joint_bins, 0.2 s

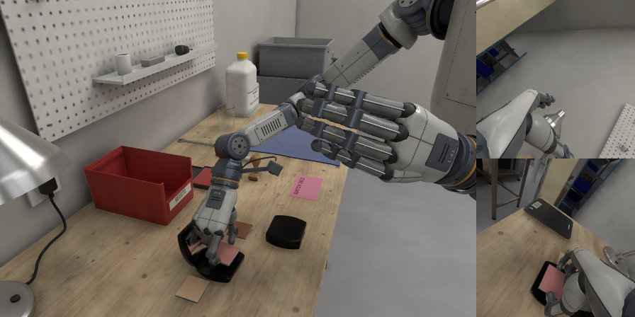R joints 32 31 -39 65 67 -49 -34, 504 -168 35, -5 4 -100, 75 66 -1, 30, tips 16 16 113, 16 77 114, 6 45 63, -10 43 56, -22 42 51. L joints -5 15 -16 128 -27 -9 113, 453 54 411, 58 -80 13, -70 -58 -42, 96, tips 15 12 123, 21 -106 124, 4 -106 125, -13 -107 122, -28 -104 102. Torso joints 784. Camera 679 344 528, -34 -82 -45, -92 39 -2

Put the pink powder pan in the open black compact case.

128 128 128 127 129 128 127 39 128 128 128 128 128 128 128 128 128 128 128 128 128 128 128 128 128 128 128 128 128 128 255 128 128 128 128 128 128 128 128 128 128 128 128 128 128 128 128
